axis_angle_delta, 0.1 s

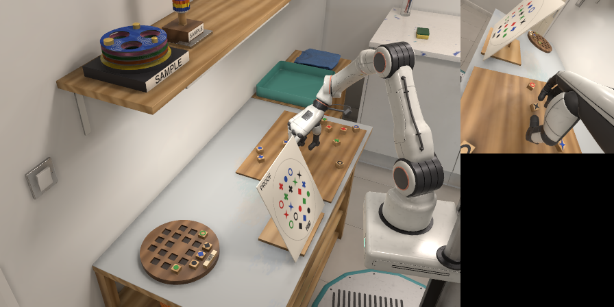R 422 -360 839, 2 0 -100, 71 70 1, 27, tips 24 33 154, 23 100 157, 9 62 105, -14 57 93, -30 56 84. Base. Camera 368 1173 1971, 18 -78 -60, -98 -22 -2

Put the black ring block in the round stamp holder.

position: -6.0 -1.4 -0.6; rotation: 0.02 0.28 -0.96 2.6; gripper: 2.7; thumb: 0.0 0.0 0.0; index: 0.0 0.0 0.0; middle: 0.0 0.0 0.0; ring: 0.0 -0.1 0.0; little: 0.0 0.0 0.0
base: 0.0 0.0 0.0
